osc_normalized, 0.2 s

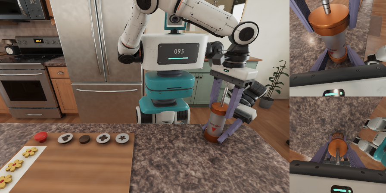R 402 80 137, 0 0 -100, -98 -18 0, 65. L 403 76 21, 23 -76 -61, -96 -29 0, 65. Base. Camera 783 -273 411, -88 15 -45, 17 99 0

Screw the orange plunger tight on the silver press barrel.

[0.000, 0.000, 0.000, -0.009, -0.004, -0.443, -0.22, 0.000, 0.000, 0.000, 0.000, 0.000, 0.000, 0.14, 0.000, 0.000, 0.000]
